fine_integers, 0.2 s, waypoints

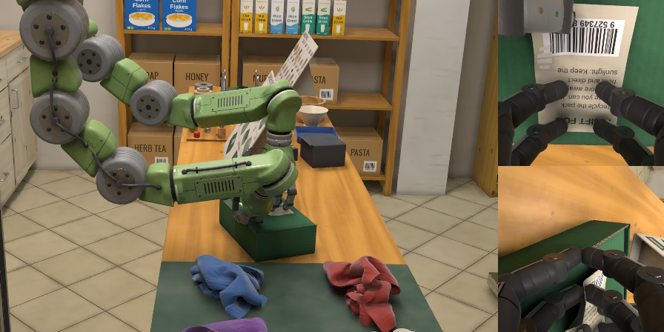R 490 -90 930, -4 77 -64, -3 64 77, 0, tips 19 -6 146, 18 7 146, -18 8 146, -18 -5 146. L 578 -55 929, -1 0 -100, -14 99 0, 22, tips 19 19 147, 18 -19 146, -18 -19 147, -18 19 147. Base. Camera 72 -1640 1592, 25 91 -33, 97 -25 3
49044,-9015,92980,660,-28235,-13201,0,1868,-579,14569,1842,734,14594,-1842,833,14642,-1842,-472,14594,57829,-5537,92931,2251,-31273,-8,2176,1867,1902,14671,1842,-1873,14641,-1842,-1927,14667,-1842,1925,14654,0,0,0

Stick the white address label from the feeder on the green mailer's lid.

49042,-9009,92965,662,-28229,-13206,0,1868,-363,14514,1842,343,14456,-1842,470,14495,-1842,-102,14479,57852,-5478,92451,2262,-31290,18,2259,1864,1970,14631,1842,-1960,14639,-1842,-1886,14608,-1842,1932,14595,1,-3,2
